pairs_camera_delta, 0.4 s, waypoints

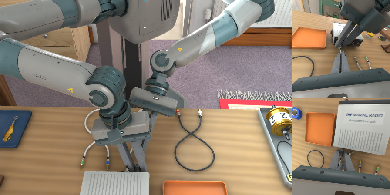R -21 182 710, 25 78 57, -97 17 18, 17. L -19 149 754, -26 95 -17, -94 -29 -19, 4. Camera 677, 0 -73 -69

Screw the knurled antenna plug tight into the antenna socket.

R: position x=+0 y=+1 z=+1 rotation rx=-0.3 ry=+23.1 rz=-24.5 grip=-5 | L: position x=+0 y=+0 z=+0 rotation rx=+0.0 ry=-0.1 rz=+0.0 grip=-4
